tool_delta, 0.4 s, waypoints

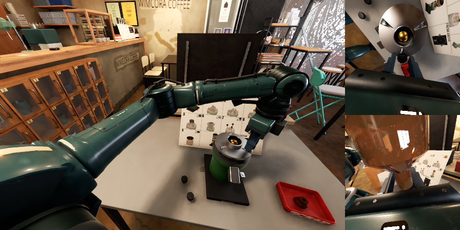R 479 216 161, -78 -1 63, 63 0 78, 42. L 261 308 278, 0 100 0, 77 0 64, 33. Base. Head 29 35. Camera 529, 0 57 82, 100 0 0

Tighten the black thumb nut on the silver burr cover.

R501500500500500500490 L501500500500499502482 B500500500 E500500
